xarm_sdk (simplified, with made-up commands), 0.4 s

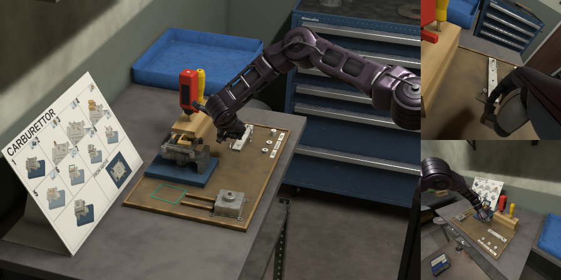R -62 -668 960, -7 -26 -96, -97 26 0, 0, tips 15 33 90, 16 44 92, 6 37 57, -8 35 50, -18 34 46. Base. Camera 1495 -35 2002, -78 -34 -53, -40 91 1
arm.set_servo_cartesian([-61.6, -668.0, 960.2, -179.8, -15.8, -105.2])
arm.set_gripper_position(0)
arm.move_thumb(15.1, 32.7, 90.3)
arm.move_index(15.9, 43.6, 91.6)
arm.move_middle(5.6, 37.2, 56.8)
arm.move_ring(-8.0, 35.3, 50.5)
arm.move_little(-18.1, 34.1, 45.7)
base.move(0.0, 0.0, 0.0)

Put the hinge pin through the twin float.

arm.set_servo_cartesian([-54.8, -673.3, 989.4, -179.7, -15.6, -89.1])
arm.move_thumb(15.5, 35.0, 89.2)
arm.move_index(16.1, 41.4, 90.4)
arm.move_middle(5.5, 36.9, 56.6)
arm.move_little(-17.7, 34.0, 45.2)
base.move(0.0, -0.1, 0.0)
